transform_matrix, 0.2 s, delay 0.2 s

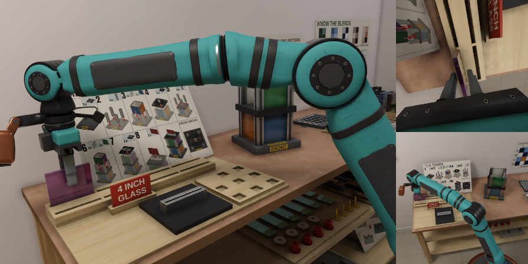R 563 679 87, 0 0 -100, -98 -19 0, 26. Base. Camera -189 708 371, 87 -42 -27, -45 -89 -5
matrix: 0.194 -0.981 0.000 0.563 -0.981 -0.194 -0.002 0.679 0.002 0.000 -1.000 0.087; gripper: 0.026
base: 0.000 0.000 0.000

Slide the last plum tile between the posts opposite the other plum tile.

matrix: 0.194 -0.981 0.000 0.563 -0.981 -0.194 -0.002 0.680 0.002 0.000 -1.000 0.087; gripper: 0.000
